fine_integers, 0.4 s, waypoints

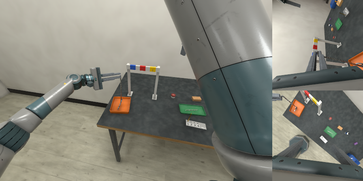R 537 -485 518, 0 0 -100, 0 -100 0, 128. L 784 -160 314, 17 -97 -15, -39 7 -92, 11. Camera 138 -32 703, 73 -29 -62, -36 -93 0
53652,-48516,51774,-31401,5,40,12800,78381,-16048,31445,6197,-22018,19558,1072

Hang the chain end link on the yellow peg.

53634,-48516,51781,-31410,4,19,12800,78074,-20057,39765,11362,-15246,18985,3
